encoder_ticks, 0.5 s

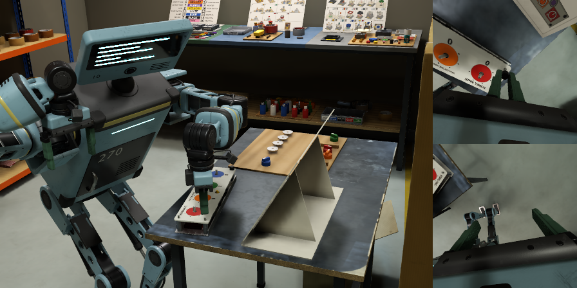R joints 160 69 -81 126 -53 115 -115, 337 -317 264, 0 -1 -100, 0 -100 1, 109. L joints 128 -2 -84 68 -91 96 -61, 550 -67 83, 0 0 -100, 75 -66 0, 15. Torso joints 267. Base. Camera 1451 -956 776, -64 67 -37, 74 68 -4
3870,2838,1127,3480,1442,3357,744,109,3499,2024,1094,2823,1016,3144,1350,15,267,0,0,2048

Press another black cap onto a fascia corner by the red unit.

3870,2838,1127,3480,1442,3357,744,109,3488,2026,1088,2824,1011,3134,1349,0,267,0,0,2048
